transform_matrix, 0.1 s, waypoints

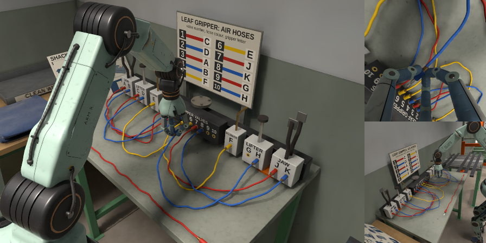R 490 169 124, 3 -3 -100, -48 87 -4, 5, tips 0 -17 146, 5 5 144, -6 5 143. Base. Camera -113 -495 752, 59 60 -54, 72 -70 0
matrix: -0.875 -0.483 0.035 0.490 -0.484 0.875 -0.025 0.169 -0.018 -0.039 -0.999 0.124; gripper: 0.005; thumb: 0.000 -0.017 0.146; index: 0.005 0.005 0.144; middle: -0.006 0.005 0.143
base: 0.000 0.000 0.000

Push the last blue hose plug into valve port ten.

matrix: -0.980 -0.197 0.005 0.566 -0.197 0.980 -0.010 0.123 -0.003 -0.011 -1.000 0.074; gripper: 0.007; thumb: 0.000 0.003 0.135; index: -0.015 -0.009 0.128; middle: 0.011 -0.007 0.130
